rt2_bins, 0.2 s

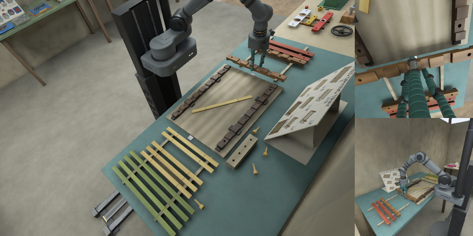R 448 310 61, 0 1 -100, -87 -50 0, 43. Base. Camera 898 -564 869, -53 33 -78, 70 69 -18

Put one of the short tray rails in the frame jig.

0 126 97 126 128 128 129 188 128 128 128
